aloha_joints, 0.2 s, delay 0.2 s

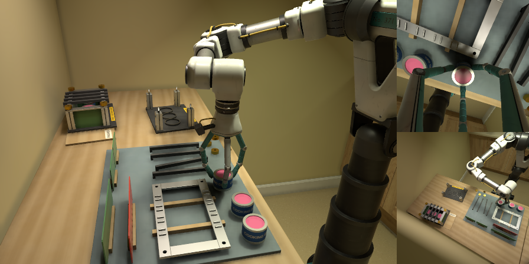R joints 70 40 -83 110 -108 89 -7, 417 -85 38, 0 0 -100, -24 -97 0, 52, tips 0 -31 199, 28 16 199, -29 17 199. Torso joints 423. Base. Camera 683 558 521, -26 -86 -44, -96 28 1
[1.214, 0.701, -1.443, 1.921, -1.878, 1.562, -0.123, 0.30, 0.000, -0.031, 0.199, 0.028, 0.016, 0.199, -0.029, 0.017, 0.199, 0.423, 0.000, 0.000, 0.000]

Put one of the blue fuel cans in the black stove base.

[1.218, 0.703, -1.441, 1.924, -1.874, 1.565, -0.123, 0.19, 0.000, -0.013, 0.195, 0.006, 0.004, 0.193, -0.007, 0.004, 0.193, 0.423, 0.000, 0.000, 0.000]
